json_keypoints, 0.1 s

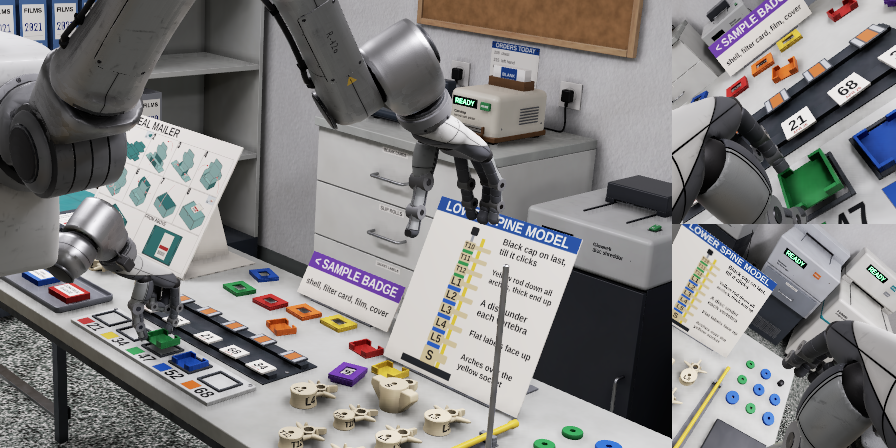R 487 -427 401, 0 0 -100, 100 0 0, 104, tips 9 -10 133, 25 112 135, 7 113 135, -11 113 131. L 457 208 38, 0 -2 -100, -100 -5 0, 22, tips 14 -24 134, 16 -75 135, 7 -49 68, -11 -46 60. Base. Camera -470 -1332 782, 62 73 -29, 77 -64 5
{"right": {"points": [486.9, -427.1, 520.6, 424.7, -426.8, 400.8, 548.4, -426.7, 400.5], "thumb": [8.8, -9.9, 133.1], "index": [24.9, 112.2, 134.9], "middle": [6.5, 112.7, 135.3], "ring": [-11.4, 113.1, 131.3]}, "left": {"points": [456.6, 209.8, 158.0, 436.3, 207.0, 37.9, 477.9, 209.0, 38.1], "thumb": [14.2, -24.1, 134.0], "index": [16.1, -74.9, 135.3], "middle": [6.9, -48.8, 67.6], "ring": [-11.2, -46.4, 60.4]}, "base": [0.0, 0.0, 0.000]}

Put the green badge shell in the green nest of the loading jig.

{"right": {"points": [487.0, -427.1, 520.6, 424.9, -426.8, 400.8, 548.6, -426.7, 400.5]}, "left": {"points": [456.2, 210.5, 151.3, 444.0, 207.2, 31.3, 470.2, 208.4, 31.4], "thumb": [14.2, -39.0, 130.9], "index": [18.2, -60.9, 132.2], "middle": [6.9, -48.0, 68.2], "ring": [-11.1, -45.9, 60.6]}, "base": [-0.1, 0.0, 0.000]}
